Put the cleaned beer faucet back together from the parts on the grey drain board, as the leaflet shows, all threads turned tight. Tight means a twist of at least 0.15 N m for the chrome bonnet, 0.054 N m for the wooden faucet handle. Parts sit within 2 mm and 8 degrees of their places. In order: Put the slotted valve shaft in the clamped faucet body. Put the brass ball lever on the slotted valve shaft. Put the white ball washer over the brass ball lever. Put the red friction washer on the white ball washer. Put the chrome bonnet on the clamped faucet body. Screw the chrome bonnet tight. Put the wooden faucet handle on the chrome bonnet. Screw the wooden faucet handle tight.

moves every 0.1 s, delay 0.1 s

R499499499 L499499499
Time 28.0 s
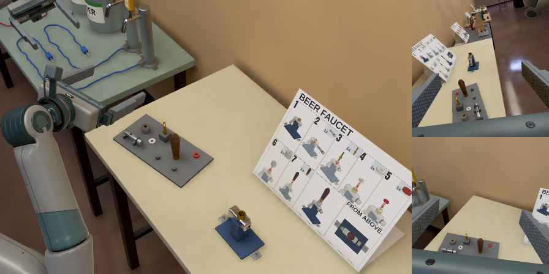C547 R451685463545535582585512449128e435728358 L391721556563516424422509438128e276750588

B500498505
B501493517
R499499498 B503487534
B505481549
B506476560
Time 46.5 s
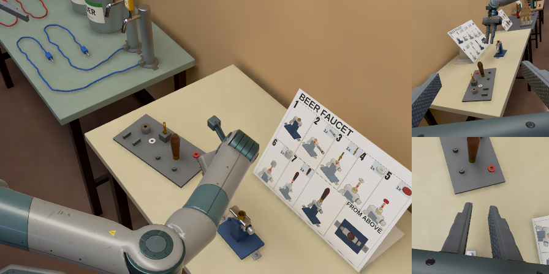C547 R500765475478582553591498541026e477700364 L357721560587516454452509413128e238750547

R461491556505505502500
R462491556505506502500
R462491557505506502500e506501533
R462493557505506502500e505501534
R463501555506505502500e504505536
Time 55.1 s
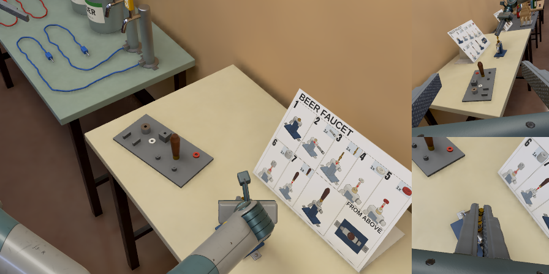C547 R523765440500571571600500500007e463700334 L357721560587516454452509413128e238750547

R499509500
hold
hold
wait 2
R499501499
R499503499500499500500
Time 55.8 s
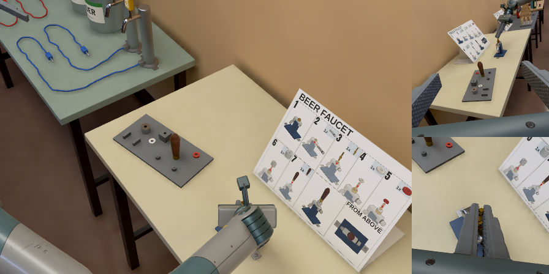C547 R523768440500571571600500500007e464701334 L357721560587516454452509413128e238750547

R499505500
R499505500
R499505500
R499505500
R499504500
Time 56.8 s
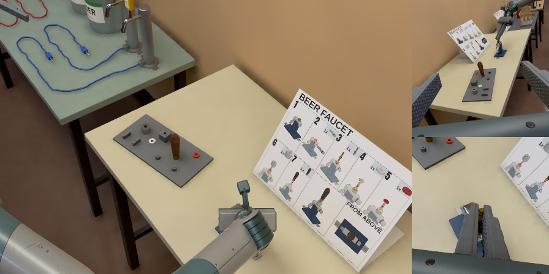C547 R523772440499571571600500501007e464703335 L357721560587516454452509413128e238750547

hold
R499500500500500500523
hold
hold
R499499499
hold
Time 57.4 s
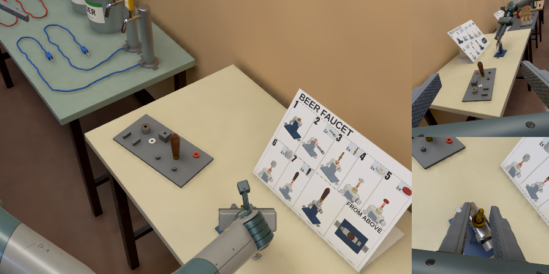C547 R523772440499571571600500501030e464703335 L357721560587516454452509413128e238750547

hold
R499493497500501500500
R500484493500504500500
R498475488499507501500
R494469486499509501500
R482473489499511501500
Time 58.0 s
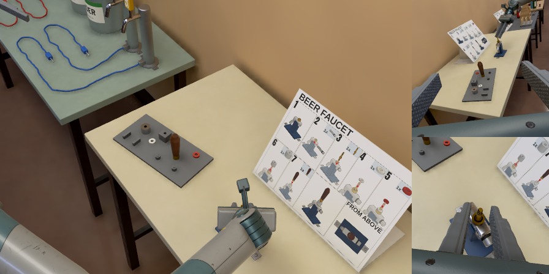C547 R522766437503571570600501495030e462699331 L357721560587516454452509413128e238750547

R467483497499513501500
R456496510498514501500
R454504525498515501500
R457508536498515501500
R460511544499515502500
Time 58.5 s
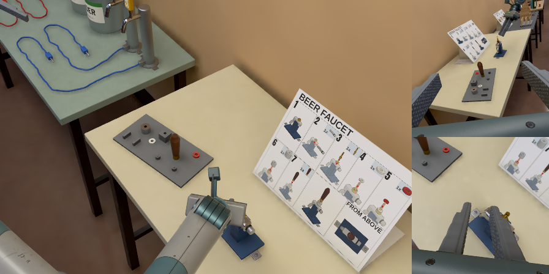C547 R507764442516574566597501475030e457696324 L357721560587516454452509413128e238750547

R462511548499515502500
R461512549499515502500
R461512549498515501500
R462511550499516501500
R462511550499516501500
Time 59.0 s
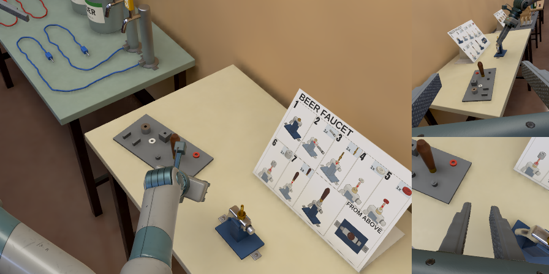C547 R491769463528576559589502455030e466704339 L357721560587516454452509413128e238750547

R462512550499516501500
R461512550498516501500
R461512550498516501500
R460513549498516501500e511536585
R460513549498516501500e507528589
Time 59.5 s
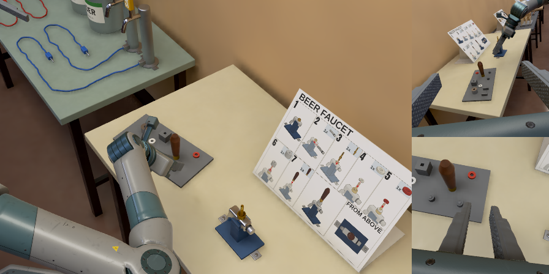C547 R475775484539578549576503436030e474720370 L357721560587516454452509413128e238750547

R460513548498516501500e501525591
R460512549498516501500e493526592
R460513548498515501500e485526590
R459513548498515501500e480521590
R462512548498515501500e481504588
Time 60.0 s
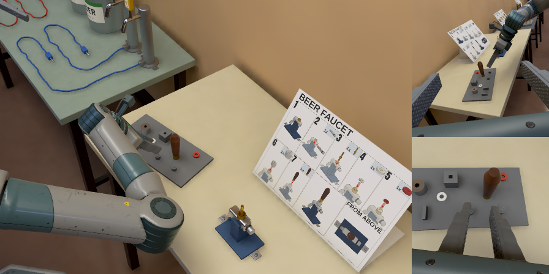C547 R459781505547580537560502420030e471731407 L357721561587516454452509413128e238750546

R470512549498516501500e482485588
R483510546498516501500e485471578
R500507536499514501500e490469556
R512503524499510501500e494479532
R513500511e498489513
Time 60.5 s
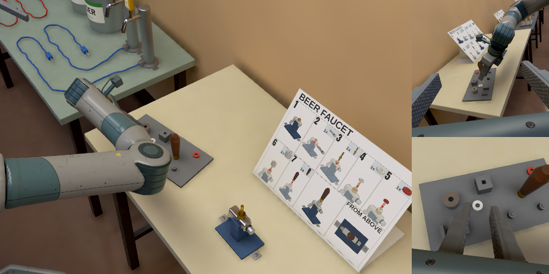C547 R453785523553582524542500409030e465722436 L357721561587515454452509413128e238750547

Re499496505
R502499499
hold
hold
hold
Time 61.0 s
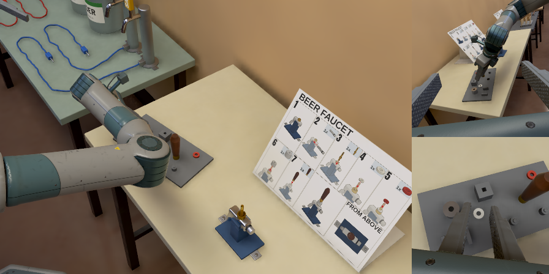C547 R454785524553582523540500408030e465721437 L357721561587516454452509413128e238750546

hold
hold
R500499498
R500499498
hold
R500499498
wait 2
R503508499
R505516501
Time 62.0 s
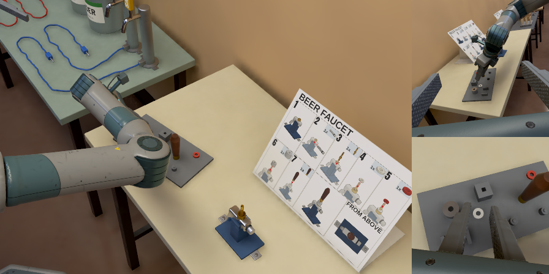C547 R455786524553582523540500408030e465722437 L357721561587516454452509413128e238750547

R507522501
R507522502
R507520502
R506519501
R505516501
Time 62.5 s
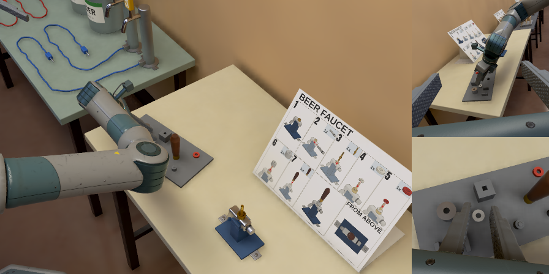C547 R458795525552582523540500408030e464726436 L357721561587516454452509413128e238750547

R505514501
R503509501
hold
R500501499
hold
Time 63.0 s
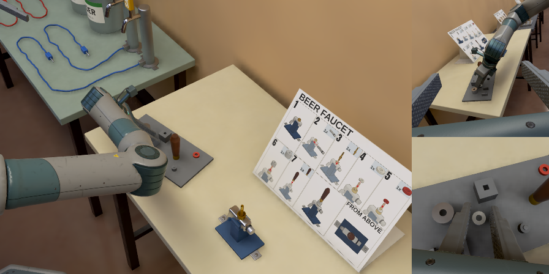C547 R459799525553582523540500408030e463728436 L357721561587516454452509413128e238750547

hold
R500499498500500500496
hold
R500499499500500500496
R500499499
R500499499500500500496
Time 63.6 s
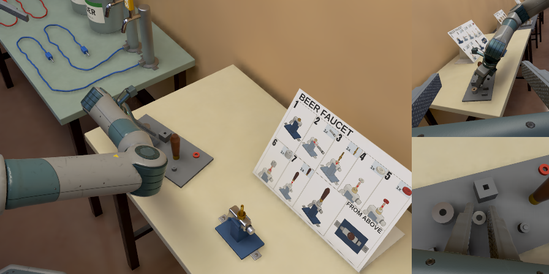C547 R459799525553582523540500408022e463728436 L357721561587516454452509413128e238750547

hold
R500499499501500500496
hold
R500499499500500500496
R500499499500500500500
R500494498
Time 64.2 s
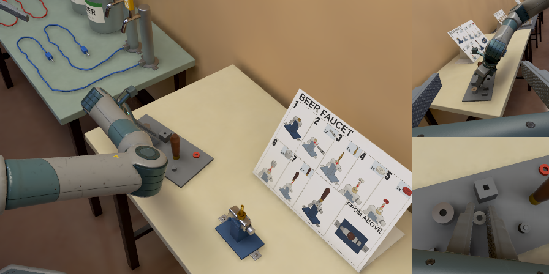C547 R459799525553582523540500408020e463728436 L357721560587516454452509413128e238750547

R499485498500500501500
R501476492500499501500e509484496
R504471483499499502500
R508470469499498502500
R512470456498498503500
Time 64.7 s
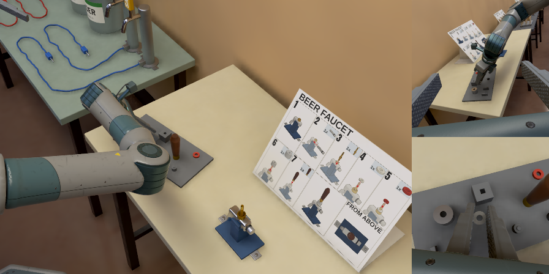C547 R460792523551583523541500409020e467723432 L357721561587515454452509413128e238750547

R515471445498498503500
R517471440498498503500
R517472438498498503500e522476439
R517472438498498503500
R518471439498498503500
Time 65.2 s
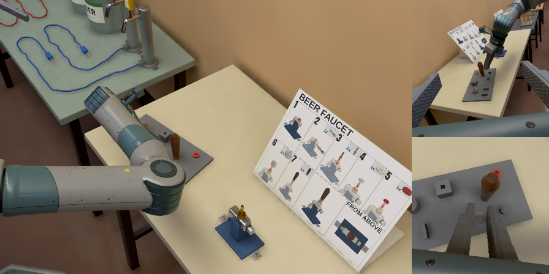C547 R466780500547585524544500410020e477714408 L357721560587515454452509413128e238750546

R519472439497498504500
R525474441497498504500
R532477444498498504500e502474433
R541481449498498503500e499475433
R548485453498498503500e495478438
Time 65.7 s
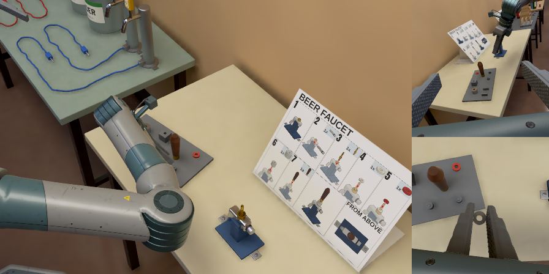C547 R476769476542588522547500412020e479704379 L357721560587515454452509413128e238750546

R552488457498498503500e492482444
R555488459498498503500e491482449
R555489460499498503500
R555489459499498503500
R554488459499498502500
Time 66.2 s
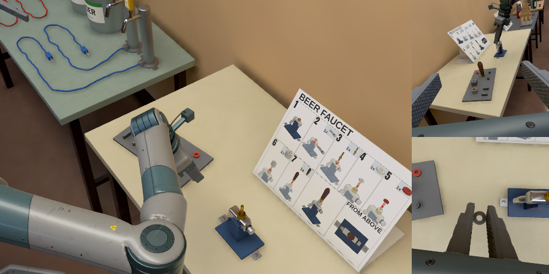C547 R499764459537591521550500413020e476697358 L357721560587516454452509413128e238750547

R555488459499498502500
R551490462498498502500
R546492466498498502500e494493485
R536497473499498502500e496493490
R525503481e497497493
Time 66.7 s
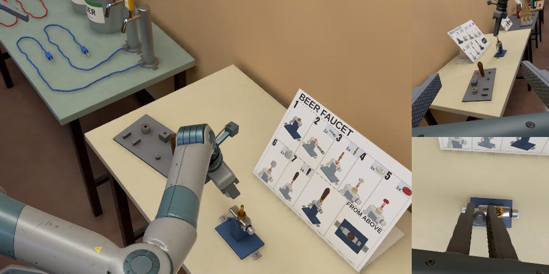C547 R520760443532592520553500415020e472693348 L357721560587516454452509413128e238750547

R514506488
hold
hold
hold
hold
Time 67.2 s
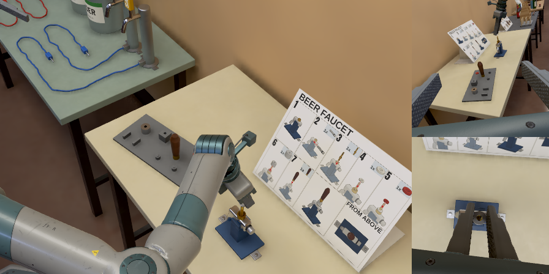C547 R525762439532593520553500416020e471694347 L357721560587516454452509413128e238750547

hold
R499500500
R499500501
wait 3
R499499499499500499500
R499500499498499496500
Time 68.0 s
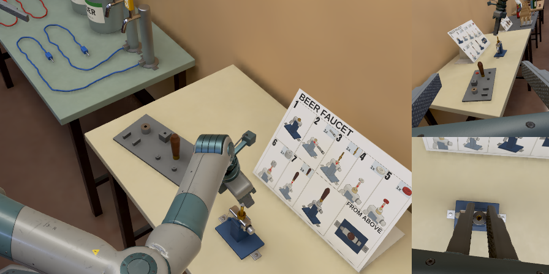C547 R525762440532593520553500415020e472694347 L357721560587516454452509413128e238750547

R499502499496499493500
R498504500496499493500
R498505500
R499506499499500497500
R499506499
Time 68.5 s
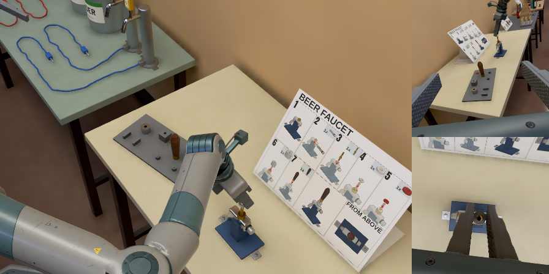C547 R525764440538591517554492416020e472695348 L357721560587516454452509413128e238750547

R500506499
R500506500500500500500
R500506500
R499507500
R499506499
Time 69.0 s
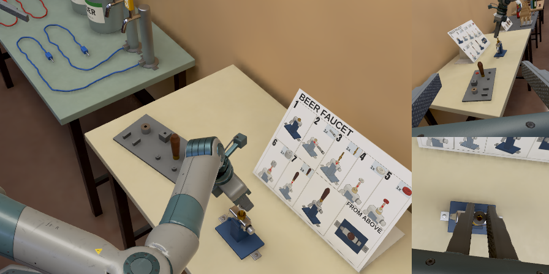C547 R525767440539591516554492416020e472696349 L357721560587516454452509413128e238750547

R499506499
R499506499501500499500
R499506499502500497500
R499505498503500495500
R499504498505500492500
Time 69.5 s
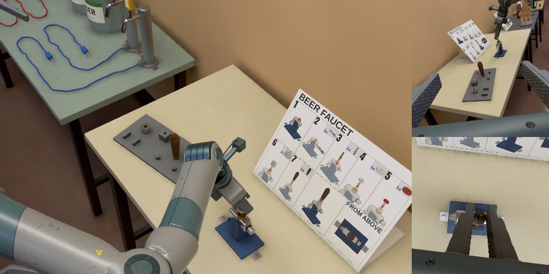C547 R525770440541589518554492416020e471697348 L357721560587516454452509413128e238750547

R499504498506500491500
R498504500507500490500
R498503500507500490500
R499503500506500491500
R499503500504500493500
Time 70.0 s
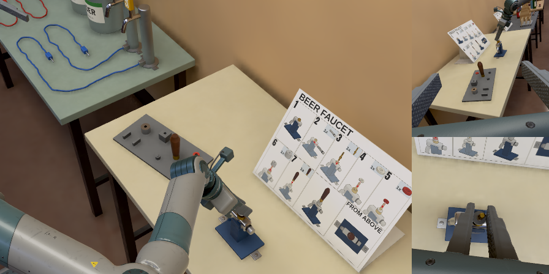C547 R525772440553581525553492415020e468700342 L357721560587516454452509413128e238750547

R499502499
R499503499
hold
hold
hold
R499502499500500501511
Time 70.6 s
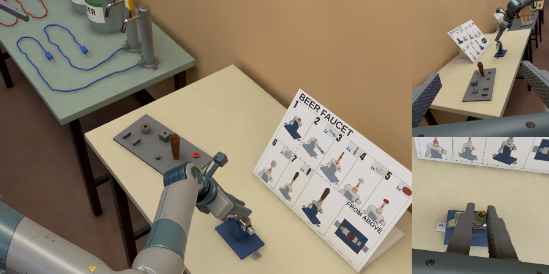C547 R525773440556579527552492415020e468701341 L357721560587516454452509413128e238750547

hold
hold
hold
hold
hold
R498493499501498499500
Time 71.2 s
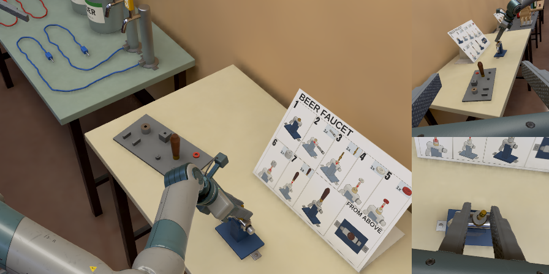C547 R525774440555579527552492415031e468701341 L357721560587516454452509413128e238750547

R494484497502494499500
R491474498503490499500
R490468501505486499500
R494471511506483498500e492485484
R502482526506481498500e500492498
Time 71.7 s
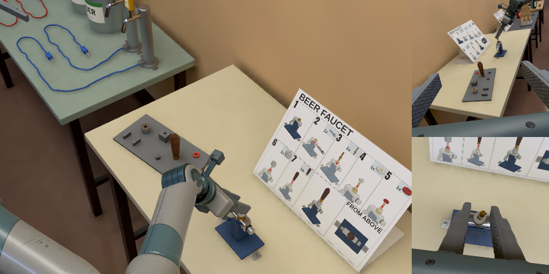C547 R522764440552577538564495423031e464697334 L357721560587516454452509413128e238750547

R505492540507479498500
R500501548507479499500
R490504551507479498500
R478506552507479498500
R471506554507479498500e512509525
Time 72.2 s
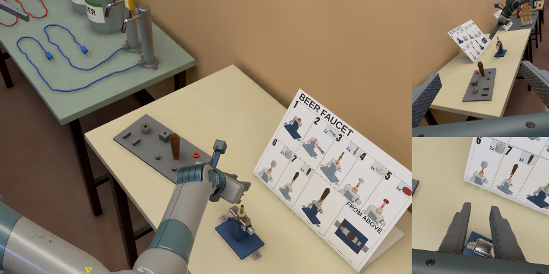C547 R521764459539571559584499445031e468699340 L357721560587516454452509413128e238750547

R467506554507479498500e512508526
R466507554507478498500e513506529
R465507554507478498500e513506531
R465507554507478498500
R465506554508479498500
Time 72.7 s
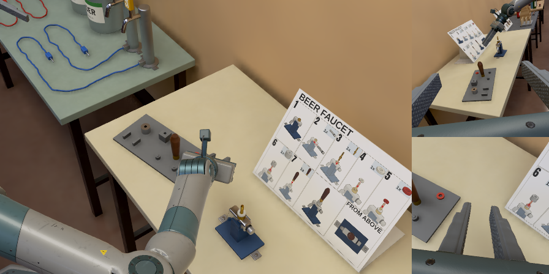C547 R507768482519564575597501474031e473702352 L357721560587516454452509413128e238750547

R466505552508479498500
R466506550507479498500
R471505543506482498500
R476503534505486499500
R484502521503491499500
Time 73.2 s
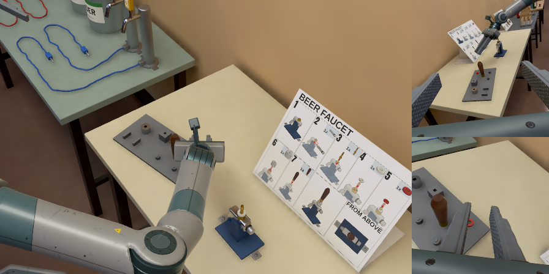C547 R494770502499556583600500502031e476708367 L357721561587516454452509413128e238750547

R491500511502495500500
hold
hold
hold
hold
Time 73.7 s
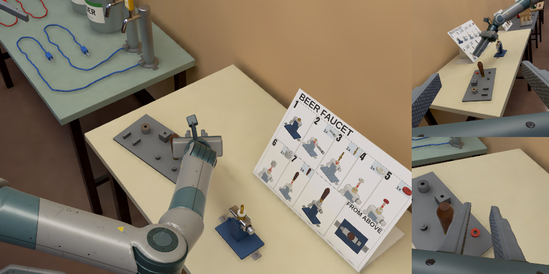C547 R492771505495555583600500506031e476710369 L357721560587516454452509413128e238750547

hold
hold
R499499498
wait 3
R500511501
R500523503
R499536505
R500541507
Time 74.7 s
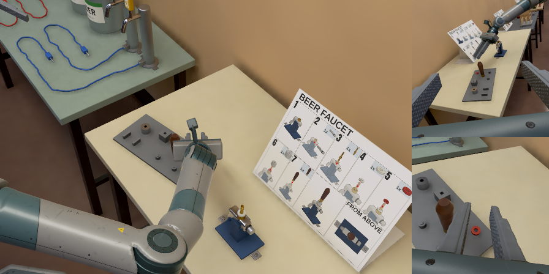C547 R492777506495555583600500506031e476715371 L357721560587516454452509413128e238750547

R499542508
R499540508
R499533508
R499527507
R499522508
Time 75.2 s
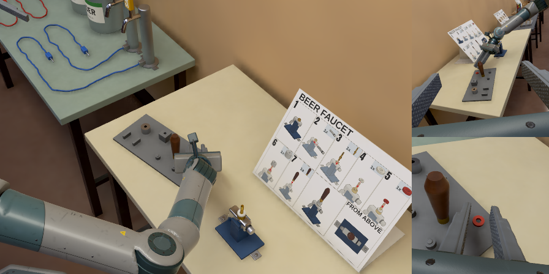C547 R492793510495555583600500506031e473726377 L357721560587516454452509413128e238750547

R499519507
R499512506
hold
hold
hold
